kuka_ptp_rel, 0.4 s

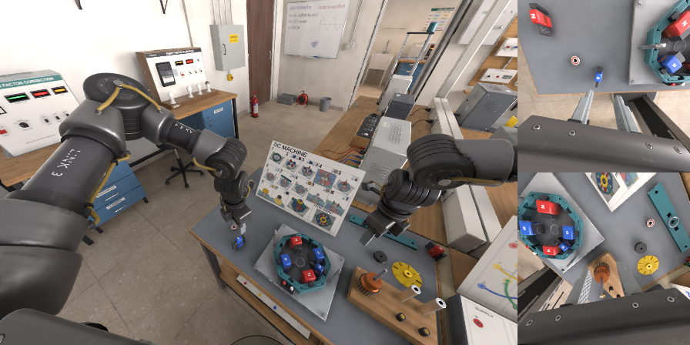R joints 110 37 -116 120 -71 8 -50, 462 -258 214, 1 0 -100, 65 -76 0, 46. L joints 107 19 -121 117 -60 3 -34, 451 151 166, 0 -1 -100, -63 -78 0, 37. Torso joints 786. Base. Camera 134 17 691, 75 15 -65, 19 -98 0

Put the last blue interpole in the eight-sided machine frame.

R: PTP_REL {A1 -0.01, A2 -0.21, A3 0.03, A4 -0.13, A5 -0.03, A6 0.07, A7 0.08}
R: GRIP(45.4)
L: PTP_REL {A1 -2.06, A2 0.80, A3 -1.29, A4 -2.78, A5 0.75, A6 -1.11, A7 -3.49}
